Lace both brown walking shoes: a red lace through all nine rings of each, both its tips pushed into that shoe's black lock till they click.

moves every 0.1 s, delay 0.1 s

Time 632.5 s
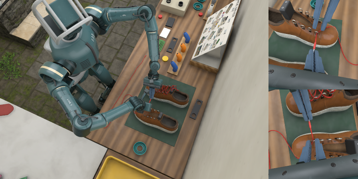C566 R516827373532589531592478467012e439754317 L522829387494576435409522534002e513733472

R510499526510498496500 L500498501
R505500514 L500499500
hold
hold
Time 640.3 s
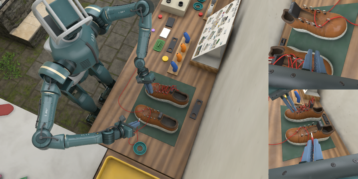C566 R504812339564558550576456453005e398764303 L522824393533576445420554526008e510726472

R518539509502499503500 L500500497500501499500e502504502
R513527509502500502500 L498499486502504496500e501505492
R508517510504500502500 L495498469504507492500e498508475
R505511509505499502500 L492498454506511488500e496512464
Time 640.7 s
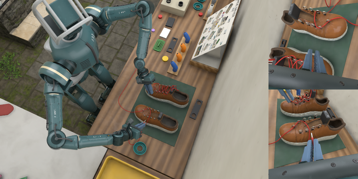C566 R511827343562558553579460453005e408770305 L521824388534576445423557530008e510728468

R503508509505499501500 L491497447507512486500e494517461
R502507509505499501500 L491497449507511487500e494520465
R502508508504499501500 L492498456506509490500e495521472
R502510507 L494502469504506494500e498520482
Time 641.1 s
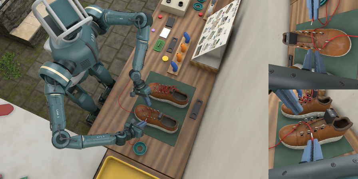C566 R513831347559555559580466451005e410774306 L517823365540575447443566549008e508736452

R502512506501500500500 L497509483e501519491
R502510504 L499510493500501499500e502515496
R501505502
hold
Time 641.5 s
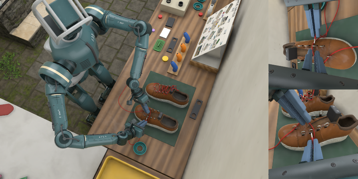C566 R514835349559554560580466451005e412777307 L516826360540575447446566552008e508742449

hold
hold
hold
hold
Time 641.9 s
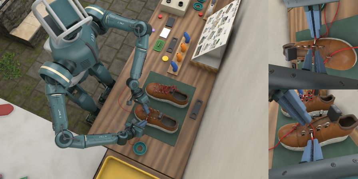C566 R513835349559555559580466451005e412777307 L516826360540574447446566551008e508742449

hold
hold
hold
hold
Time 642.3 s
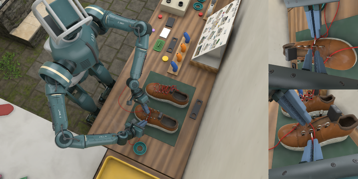C566 R513835349559555559580466451005e412777307 L516826360540574447446566551008e508742449

hold
hold
hold
hold
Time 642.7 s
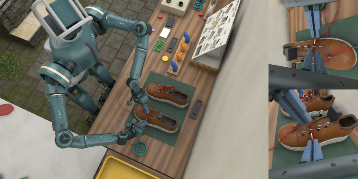C566 R513835349559555559580466451005e412777307 L516826360540574447446566551008e508742449

hold
hold
hold
hold
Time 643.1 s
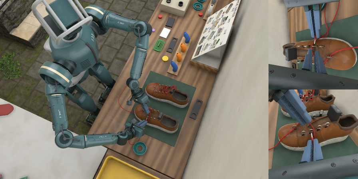C566 R513835349559555559580466451005e412777307 L516826360540574447446566551008e508742449

hold
hold
hold
hold
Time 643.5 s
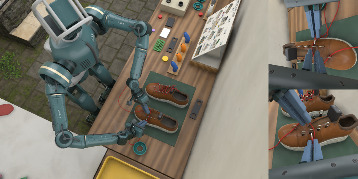C566 R513835349559555559580466451005e412777307 L516826360540574447446566551008e508742449

hold
hold
hold
hold
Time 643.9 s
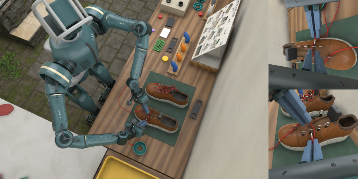C566 R513835349559555559580466451005e412777307 L516826360540574447446566551008e508742449

hold
hold
hold
hold
